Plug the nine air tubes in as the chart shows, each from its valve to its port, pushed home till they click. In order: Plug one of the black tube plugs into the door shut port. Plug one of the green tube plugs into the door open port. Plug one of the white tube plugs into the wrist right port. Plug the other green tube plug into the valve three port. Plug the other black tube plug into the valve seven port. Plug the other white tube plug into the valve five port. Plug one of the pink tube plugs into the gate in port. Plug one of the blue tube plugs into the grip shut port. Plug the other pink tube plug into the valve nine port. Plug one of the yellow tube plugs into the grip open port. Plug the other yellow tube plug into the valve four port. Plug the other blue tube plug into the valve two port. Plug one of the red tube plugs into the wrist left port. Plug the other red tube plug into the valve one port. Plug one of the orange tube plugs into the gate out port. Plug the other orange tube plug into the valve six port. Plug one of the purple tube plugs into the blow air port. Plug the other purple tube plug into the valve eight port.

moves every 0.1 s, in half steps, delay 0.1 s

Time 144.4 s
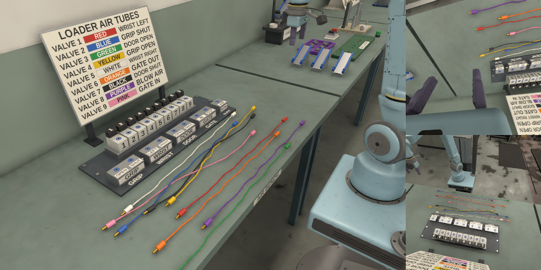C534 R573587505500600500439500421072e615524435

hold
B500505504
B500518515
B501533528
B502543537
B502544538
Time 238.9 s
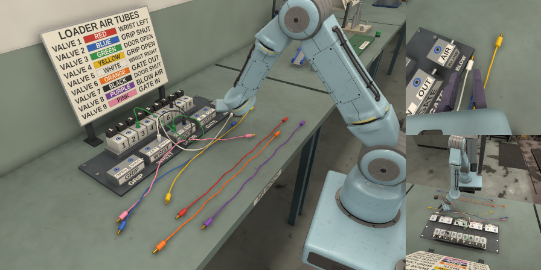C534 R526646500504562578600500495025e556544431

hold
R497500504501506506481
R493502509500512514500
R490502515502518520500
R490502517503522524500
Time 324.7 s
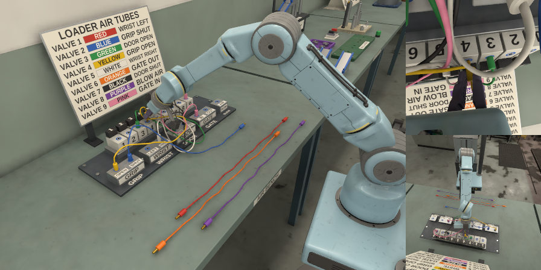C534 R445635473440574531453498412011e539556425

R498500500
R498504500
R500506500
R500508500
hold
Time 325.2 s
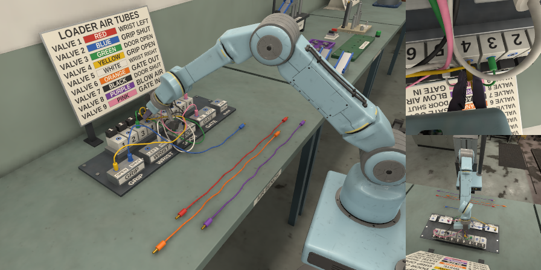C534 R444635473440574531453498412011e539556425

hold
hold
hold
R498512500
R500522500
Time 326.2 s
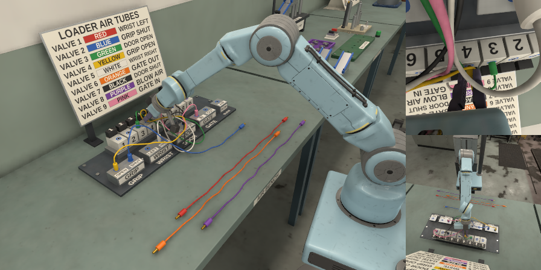C534 R445637473438572532453499412011e538557425

R500530500
hold
R502524500
R500514500498500498500
R500506500500500500510
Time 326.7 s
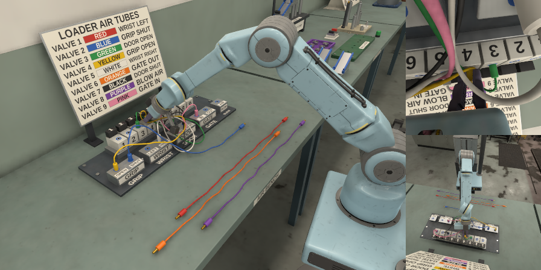C534 R444639473438572532453499412011e537558425

R500504500500502500507
hold
hold
hold
R502496498
R507486491
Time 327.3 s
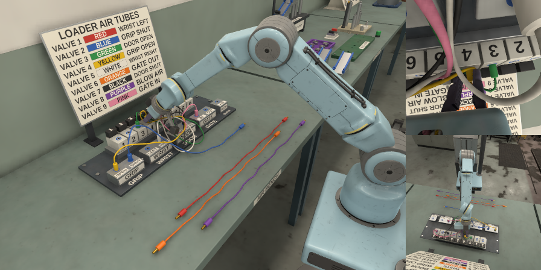C534 R444638473438572533452499412018e537557424

R516466486
R523446487
R521426489498498498500
R515416494497494494500
R520426500494486487500
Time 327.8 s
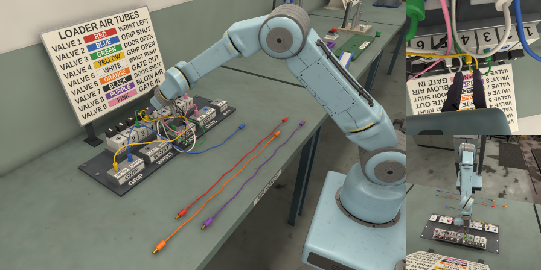C534 R449627470438572532453498412018e544550421

R528442501489480479500
R541460503489476475500
R549478502491476473500
R553488504491476473500
R553496504493476475500
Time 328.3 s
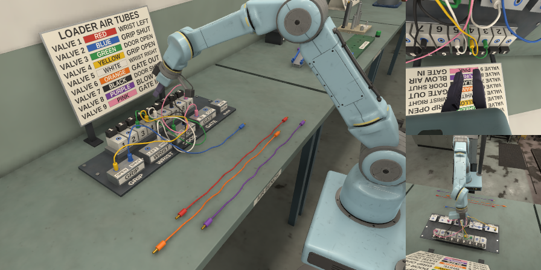C534 R458612470449585516469499405018e554544427

R553502506493476475500
R553506504495476472500
R551508504497478472500
R547508502497478472500
R547510504499476472500
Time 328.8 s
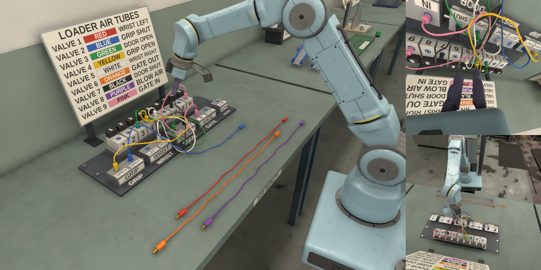C534 R471612471468595503489499401018e557543431

R545512505501476472500
R547514504501476472500
R545516505503478471500
R545516505505478473500
R545514503505476473500
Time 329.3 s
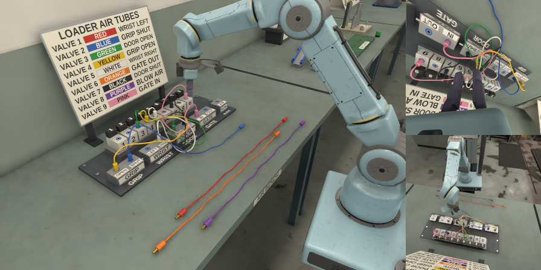C534 R485616473496600499513500401018e556545433

R545514503505476473500
R543518503507478473500
R543518503509478475500
R545518503511476474500
R543520503511476474500
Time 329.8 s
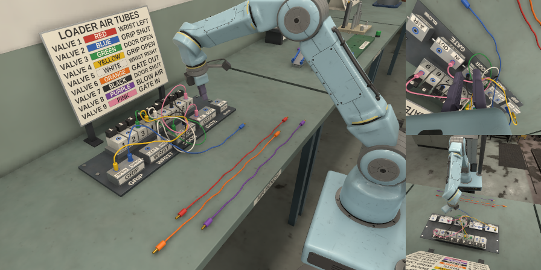C534 R497620474520598507535500406018e555545431

R541522503511478474500
R543522503513478476500
R542524501515476476500
R543526503515476478500
R543528503515478478500
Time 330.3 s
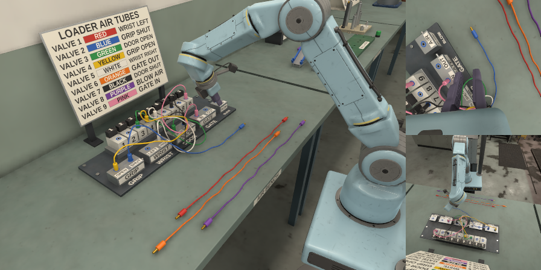C534 R508625474537590524553500415018e554544426

R542528501517478478500
R542534501518476480500
R540538501520476481500
R541540503520478481500
R532540502518480484500
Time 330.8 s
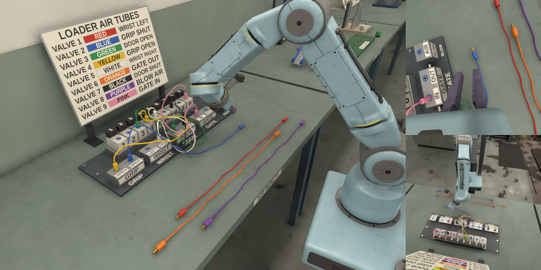C534 R522635475546574549572501431018e552543421

R525538505515484488500
R515532504509490493500
R511524505505494495500
R507516505
R500508504
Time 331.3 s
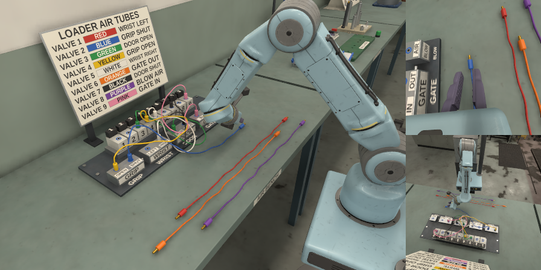C534 R528645476546562563581500441018e546547419

hold
hold
R505506507
R510516517500502500500
R515528526
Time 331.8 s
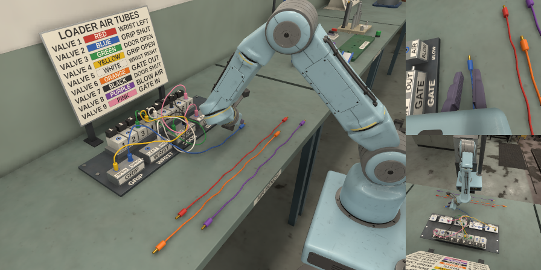C534 R528646477546562564581501441018e546548420

R516536530500504500500
R513534521
R507528509
R502518502
R500512500
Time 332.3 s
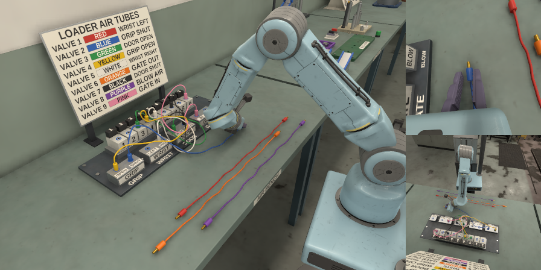C534 R532655483548562562579500439018e542553425

hold
R500502500
R500502500500500500481
hold
hold
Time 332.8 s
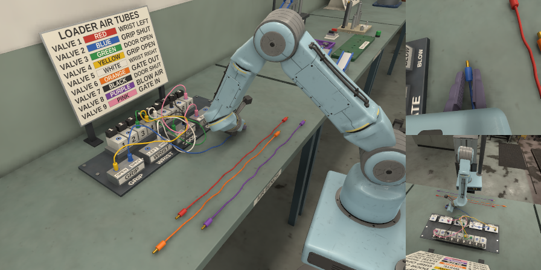C534 R532656483548562562579501439012e541554425

hold
hold
hold
R498488498
R498472498498502502500
R492452497493510507500
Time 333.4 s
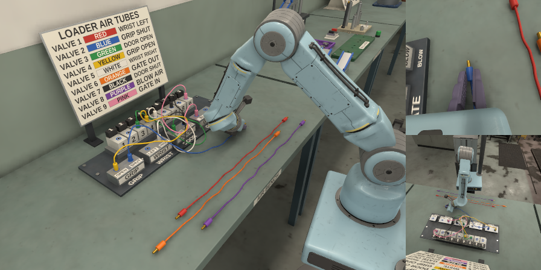C534 R532656483548562562579500439011e541553425

R485440494487516510500
R477428491484520514500
R473424489482524518500
R466426488480526521500
R462430486480524521500
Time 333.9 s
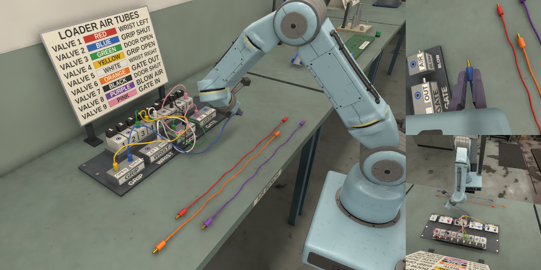C534 R527638481548574547569501428011e553544425

R460434485483524522500
R458442483485526522500
R454446483485526522500
R447452482485526524500
R445460482487524524500
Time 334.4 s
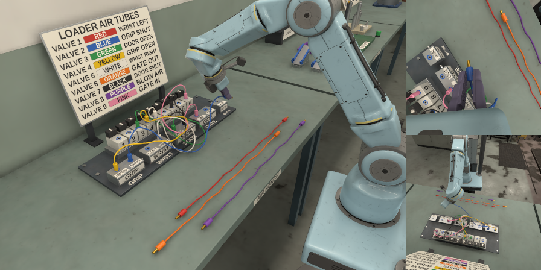C534 R515620477539589523550500413011e558541426

R441464481489524526500
R441472481491524525500
R439474479491526525500
R437482479491526527500
R435486478493524527500
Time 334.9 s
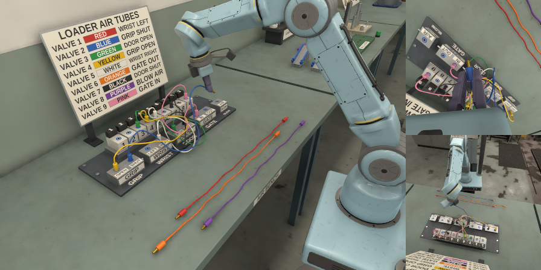C534 R499611471521598506528500404011e557542428

R435488478495524527500
R435492478495524529500
R435494478497526529500
R433496478499526528500
R431498478499524528500
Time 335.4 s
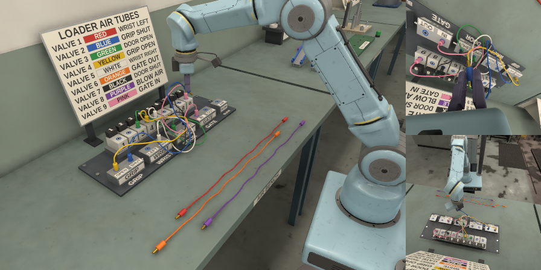C534 R481608465495600499504499400011e555543427

R433500478501524528500
R431504480503524528500
R429508480505524528500
R427514483505524528500
R426518485507526527500
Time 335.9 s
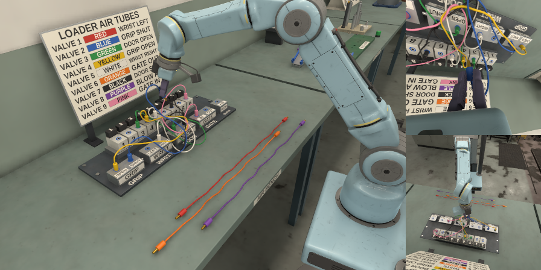C534 R461608459469595504481498402011e551545424

R424524491509526527500
R423532493509524527500
R425546499511524527500
R432560502513524525500
R448568502510516515500
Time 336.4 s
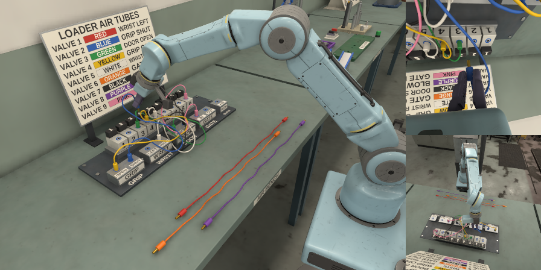C534 R440616456449584520459497409011e541552417

R464568504505508507500
R480554504
R490536503
R496520500
R500510500
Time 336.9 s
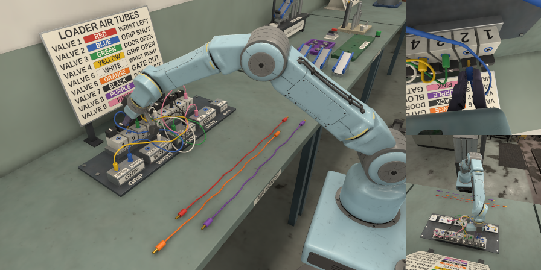C534 R431631456445579528452497412011e531561414

hold
hold
hold
R500504502502498500500
R498510502504498502500
R498514502
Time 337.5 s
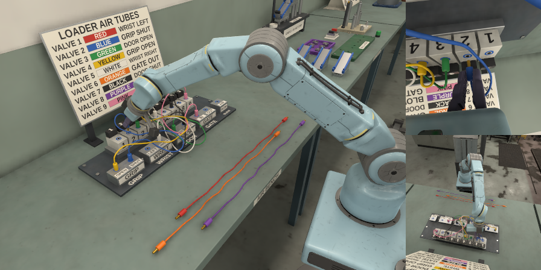C534 R431633456445578528452498412011e531562415

R500516500
R502520500
R500526500
R500536500
R500538500
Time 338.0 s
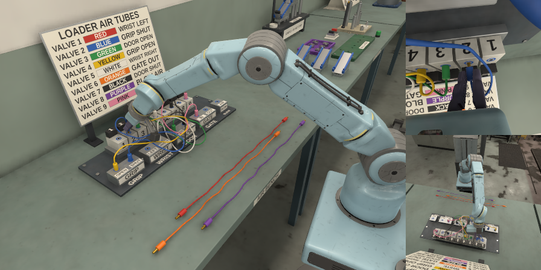C534 R431637456444577529453499412011e529563414

R500536500
R500528500
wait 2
R500516500498500498500
R500508500500500500510
R500504500500500498507
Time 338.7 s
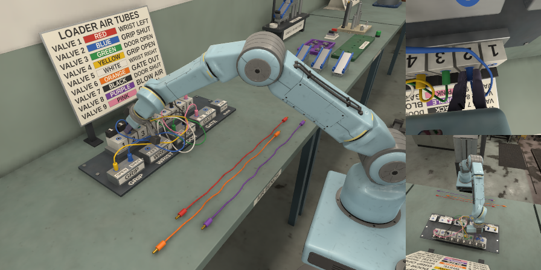C534 R431638456442576530453499412011e529564414

hold
R500498502
R500496502
R504490498
R507478491
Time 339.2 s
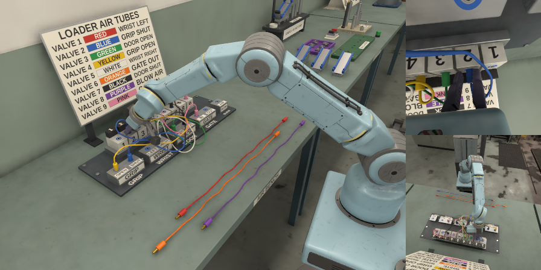C534 R431639456443576530453499412018e529564414

R514460486
R520444485
R519426490498504498500
R515414492497508494500
R514426486492516487500
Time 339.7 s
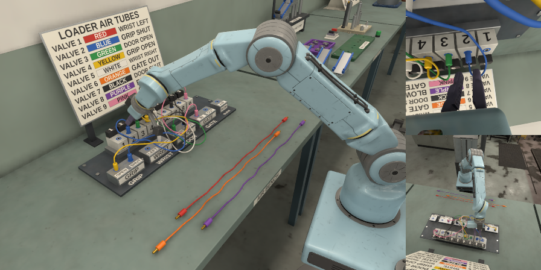C534 R435626454443577530452499412018e535556411

R515446478488524481500
R518464468485526480500
R525478461485526480500
R529490458484528482500
R527498458482528482500
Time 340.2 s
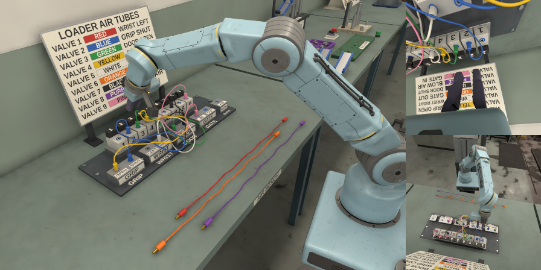C534 R441612447463587531435499424018e536554403

R525502461482528482500
R526506463482526482500
R528508462480526484500
R526508465478528487500
R526510463478528487500
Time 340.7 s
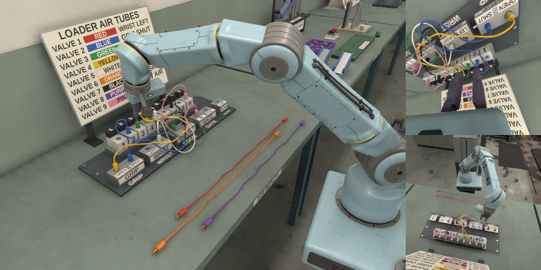C534 R448612436484596522418499443018e534555400

R524512465478526487500
R524512465476526489500
R522512467477526491500
R524512467477526493500
R524514467475526493500
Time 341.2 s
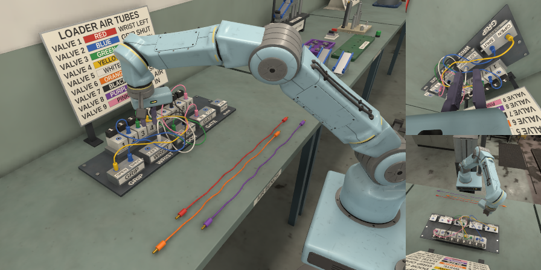C534 R455615426498600503406500467018e534556400

R524514467475528493500
R522516469475528495500
R524516467475526497500
R524516469476526499500
R522516469476526499500
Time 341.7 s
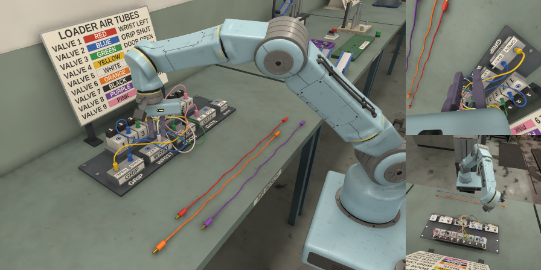C534 R461619418502598482400500490018e537552400

R524518469474526501500
R524518469476526503500
R524520469476526503500
R522522469476526505500
R523522471477526507500
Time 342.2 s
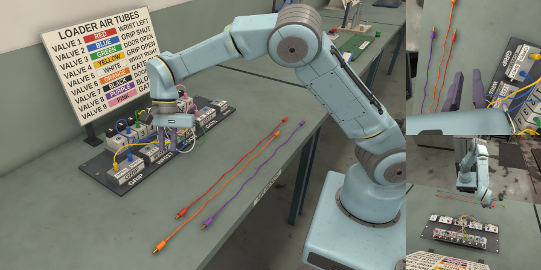C534 R468623409493592460401500516018e543547401

R526524469477526507500
R525526471477526509500
R524530469477526509500e516488498
R525532471477528511500e514490496
R524536469477526513500
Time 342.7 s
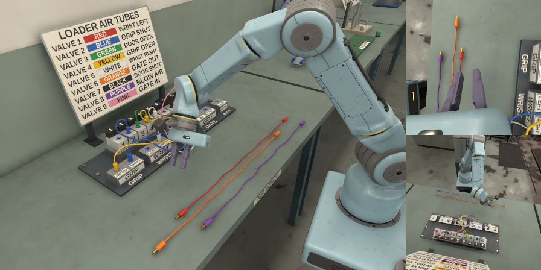C534 R475631400473578444410500543018e549542401

R523540471479526513500
R517538476483524512500
R514534480487520512500
R508530485491512507500
R505526489494506503500
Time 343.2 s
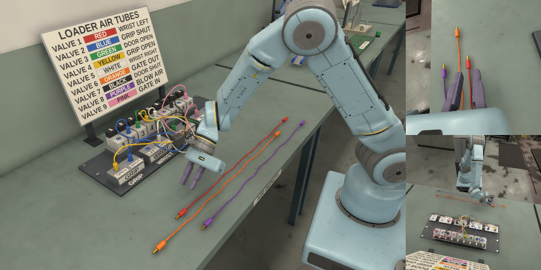C534 R481641393452564440422500563018e549542402

R501516494
R502506496
R500502498
hold
hold
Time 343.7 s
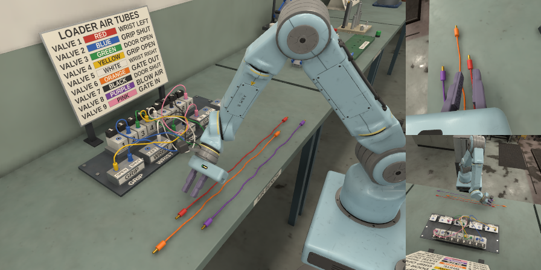C534 R482646391449562440424501565018e546544402

R495506493
R490514483
R483528474
R480536470
R485536478
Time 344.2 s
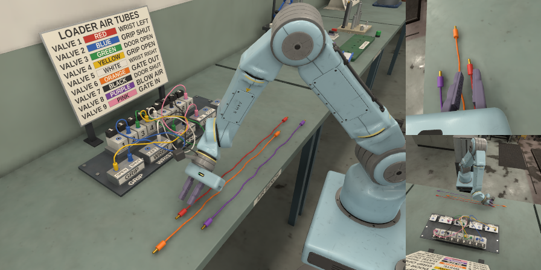C534 R479650387449562440424501565018e543547400

R493526491
R498516498
R500512498
R500506500
R500502500
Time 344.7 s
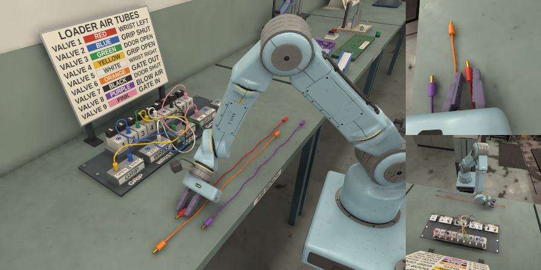C534 R478656384449562440424501565018e538551399

hold
R500500500500502500481
hold
hold
hold
hold
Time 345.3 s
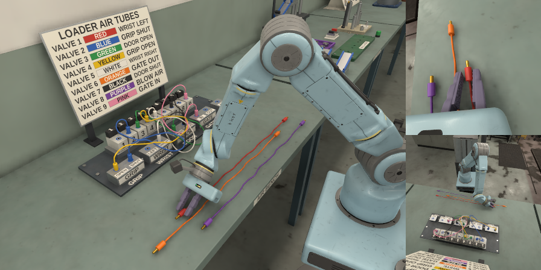C534 R478656385449562440424501565018e538551399

hold
hold
hold
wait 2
R498486500
R498472502502500500500
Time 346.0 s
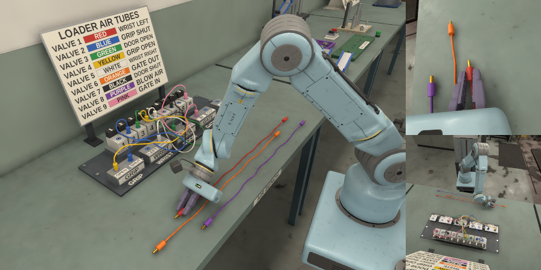C534 R478656385449562440424501565011e538551399

R499458506507496495500
R499450506515490488500
R497440510520486481500
R494434517524484481500
R492438521526482481500
